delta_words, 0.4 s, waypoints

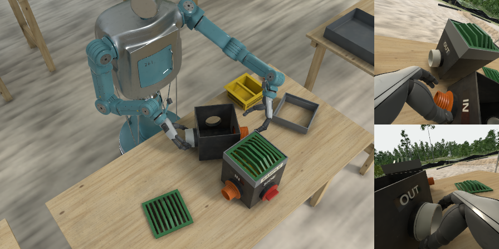R -36 1326 993, 76 64 7, 9 0 -100, 85, tips 14 -3 124, 20 97 126, 4 96 125. L 257 1263 1027, -80 55 -25, -54 -49 68, 73, tips 15 -3 124, 21 -91 125, 4 -91 126. Base. Camera 1397, -2 78 63, 100 3 0

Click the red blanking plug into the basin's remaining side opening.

R left 40 up 19 near 4 tipaway 0 open 11t501491499i501509499m500509500 L left 1 tipaway 0 close 1t500500500i500500500m500500500 B500500500
